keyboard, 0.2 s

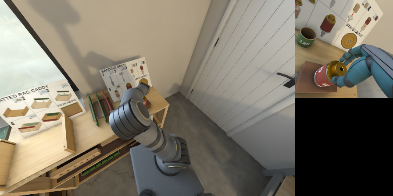R -38 583 503, 0 100 0, -4 0 100, 40, tips 13 13 104, 20 65 105, 5 66 105. Base. Camera 726, 0 77 64, 100 0 0

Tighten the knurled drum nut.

> r1 q18
